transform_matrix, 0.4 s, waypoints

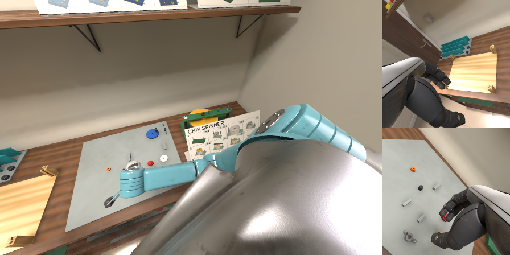R 388 -70 140, 0 -1 -100, 94 -34 0, 34, tips 15 23 125, 24 71 125, 6 72 125. L 412 401 463, 0 0 -100, -97 -26 0, 60, tips 15 -9 125, 23 -84 126, 7 -85 126. Base. Head -49 48. Camera 74 -59 704, 45 -51 -74, -75 -66 0
right matrix: 0.340 0.940 0.002 0.388 0.940 -0.340 -0.008 -0.070 -0.007 0.004 -1.000 0.140; gripper: 0.034; thumb: 0.015 0.023 0.125; index: 0.024 0.071 0.125; middle: 0.006 0.072 0.125
left matrix: 0.258 -0.966 -0.001 0.412 -0.966 -0.258 0.000 0.401 0.000 0.001 -1.000 0.463; gripper: 0.060; thumb: 0.015 -0.009 0.125; index: 0.023 -0.084 0.126; middle: 0.007 -0.085 0.126
base: 0.000 0.000 0.000
head: -0.847 0.831

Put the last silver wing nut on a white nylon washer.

right matrix: 0.265 0.964 0.001 0.385 0.964 -0.265 0.001 -0.052 0.001 0.001 -1.000 0.060; thumb: 0.015 0.022 0.125; index: 0.024 0.071 0.126; middle: 0.006 0.071 0.125
left index: 0.023 -0.083 0.125
